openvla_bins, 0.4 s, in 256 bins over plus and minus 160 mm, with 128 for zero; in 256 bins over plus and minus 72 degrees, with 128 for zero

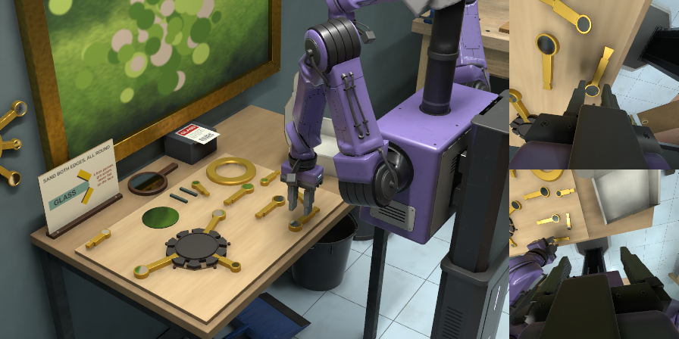R 215 -236 1746, 1 86 52, 62 -41 67, 94. L 116 95 1723, 0 86 51, 85 27 -45, 32. Base. Camera 1035, -1 -86 -52

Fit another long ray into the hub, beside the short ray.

128 128 128 128 128 128 255 135 129 136 128 135 132 86 128 128 128
